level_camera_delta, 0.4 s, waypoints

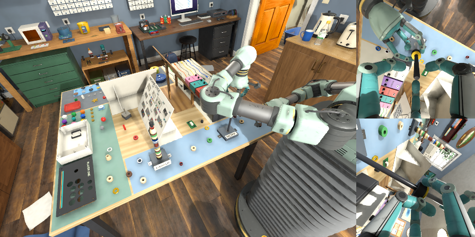R 285 671 717, -99 12 0, -12 -99 0, 36, tips 0 29 102, 22 11 148, -22 11 148. L 278 571 721, 0 100 0, -17 0 -98, 44, tips 0 30 132, 26 -15 132, -26 -15 132. Base. Camera 857, -4 70 71, 100 5 0

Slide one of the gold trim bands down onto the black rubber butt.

R503569500500500464485t500500500i494499498m506498498 L501443500500500500499t500500500i500500500m500500500
